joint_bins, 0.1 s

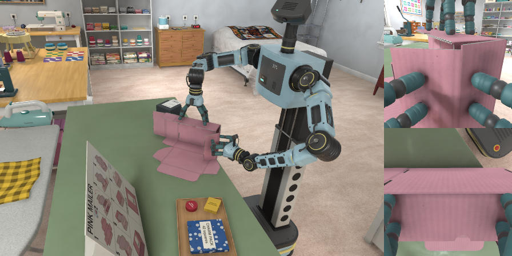R joints 75 28 -79 97 77 -93 -73, 467 -67 1028, 2 3 -100, -77 64 0, 112, tips 19 -66 131, 19 66 131, -19 66 131, -19 -66 131. L joints 33 58 -87 104 36 35 98, 398 58 963, 43 -90 1, -90 -43 1, 44, tips 19 30 114, 19 -30 114, -19 -29 114, -19 30 114. Torso joints 798. Base. Camera 874 1073 1655, -29 -82 -49, -95 31 4

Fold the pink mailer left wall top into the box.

128 128 128 128 128 128 128 230 128 128 128 128 128 128 128 128 128 128 128 128 141 122 118 117 113 140 147 101 128 128 128 128 128 128 128 128 128 128 128 128 128 128 128 128
